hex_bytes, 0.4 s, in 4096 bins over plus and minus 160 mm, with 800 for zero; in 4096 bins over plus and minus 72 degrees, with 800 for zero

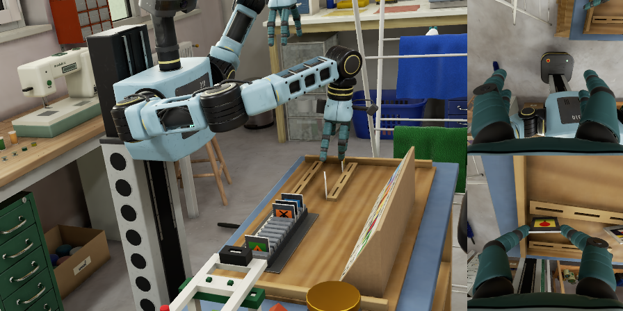R 193 496 1307, -13 99 3, -28 -1 -96, 42, tips 19 -29 131, 19 29 132, -19 92 115, -19 -92 115. L 116 250 1586, 0 100 0, -41 0 -91, 112, tips 19 66 131, 19 -66 131, -19 -66 131, -19 66 131. Base. Camera 560, -4 35 94, 99 12 0

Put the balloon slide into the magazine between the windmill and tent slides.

74B95B57281E7FD8E1C1B8008008008008008008008008008008008008007FB801800800800000800800800800800800800800800800800800800800800
